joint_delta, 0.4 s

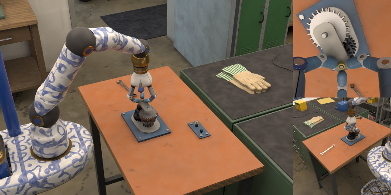R joints 37 26 57 110 -27 58 -95, 471 61 106, 1 0 -100, -59 80 -1, 20, tips 0 -18 132, 15 9 132, -15 9 133. Torso joints 509. Base. Camera -28 -1233 1078, 31 76 -57, 92 -39 -2

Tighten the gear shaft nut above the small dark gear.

R569565615500409541077501t500500500i500500500m500501500
